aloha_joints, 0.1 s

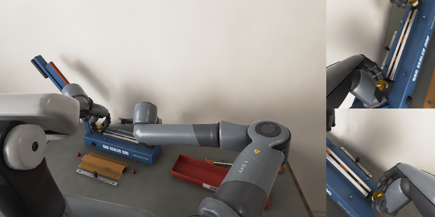R joints 89 52 -84 121 56 -77 93, 550 6 110, -1 2 -100, 100 2 -1, 28, tips 17 24 124, 25 69 125, 6 69 125, -13 40 66. L joints 37 64 -25 118 61 -83 7, 580 256 109, 3 30 -95, -80 57 16, 28, tips 17 -25 124, 26 -69 124, 6 -69 124, -13 -40 67. Torso joints 529. Camera -59 -194 673, 82 19 -55, 22 -98 -2
[0.647, 1.123, -0.443, 2.064, 1.058, -1.453, 0.115, 0.29, 0.017, -0.025, 0.124, 0.026, -0.069, 0.124, 0.006, -0.069, 0.124, -0.013, -0.040, 0.067, 1.562, 0.909, -1.458, 2.110, 0.985, -1.340, 1.630, 0.30, 0.017, 0.024, 0.124, 0.025, 0.069, 0.125, 0.006, 0.069, 0.125, -0.013, 0.040, 0.066, 0.529]

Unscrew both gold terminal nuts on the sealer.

[0.615, 1.150, -0.412, 2.074, 1.078, -1.443, 0.095, 0.29, 0.017, -0.025, 0.124, 0.025, -0.069, 0.124, 0.006, -0.069, 0.124, -0.013, -0.041, 0.066, 1.553, 0.928, -1.455, 2.090, 0.988, -1.323, 1.596, 0.29, 0.017, 0.024, 0.124, 0.025, 0.069, 0.125, 0.006, 0.068, 0.124, -0.013, 0.040, 0.066, 0.529]
